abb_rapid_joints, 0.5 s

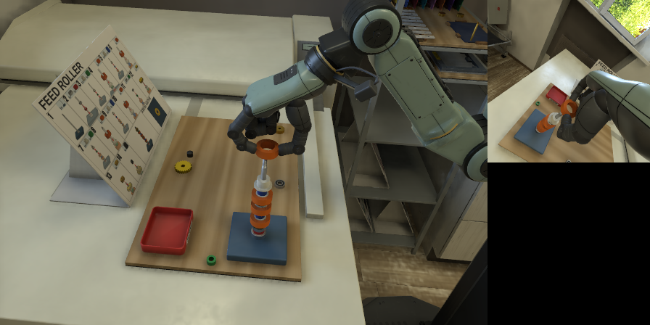R joints 1 9 128 -2 -97 3, 575 1 246, 4 1 -100, 99 -9 4, 19, tips 23 30 129, 23 82 131, 8 55 76, -13 52 68. Torso joints 830. Base. Camera 660 532 663, -7 -77 -64, -100 6 3
MoveAbsJ [1.5,8.8,127.8,-1.8,-97.3,3.3], vmax, fine, tool0;
g_MoveTo 19.3;
Set_thumb [23.0,29.7,128.6];
Set_index [23.3,81.6,130.7];
Set_middle [8.2,54.5,75.9];
Set_ring [-13.4,51.6,67.5];
Set_torso [829.5];
Set_base [0.0,0.0,0.0];

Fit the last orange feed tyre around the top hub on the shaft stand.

MoveAbsJ [1.6,8.6,127.2,-1.5,-96.8,3.1], vmax, fine, tool0;
g_MoveTo 4.1;
Set_thumb [23.2,36.5,126.2];
Set_index [25.0,72.5,126.9];
Set_middle [8.2,54.6,75.9];
Set_ring [-13.4,50.8,68.0];
Set_base [0.1,0.0,0.0];
